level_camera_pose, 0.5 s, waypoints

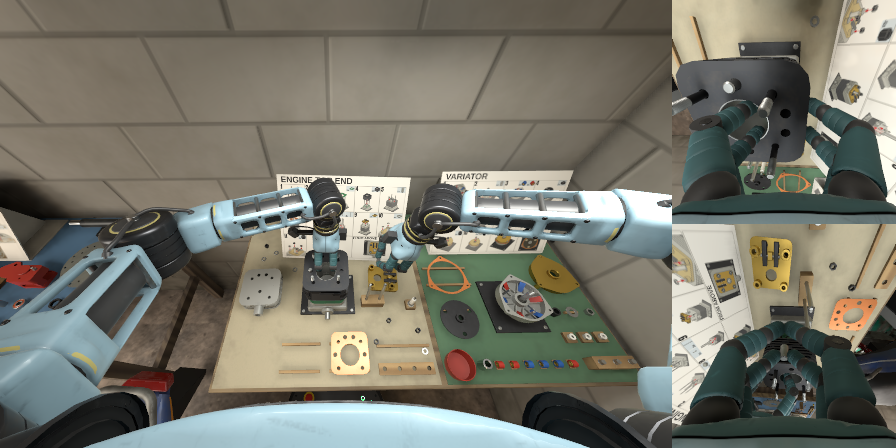R 129 506 281, -25 97 8, 1 8 -100, 0, tips 19 -6 130, 19 7 130, -19 11 131, -19 -11 132. L -26 549 311, -2 100 -5, 1 5 100, 43, tips 19 28 130, 19 -31 131, -19 -30 131, -19 29 130. Base. Head 0 52. Camera 1526, 0 79 62, 100 0 0
R532627320475597508501508400000t500500500i500500500m500500500r500500500 L493637328498600495501505600043t500500500i500500500m500500500r500500500 B500500500 E500500

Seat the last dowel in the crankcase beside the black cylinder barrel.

Rt500502499i500496498m500493497r500508497 L493649327498600496501504600028t500475492i500539484m500538484r500463484
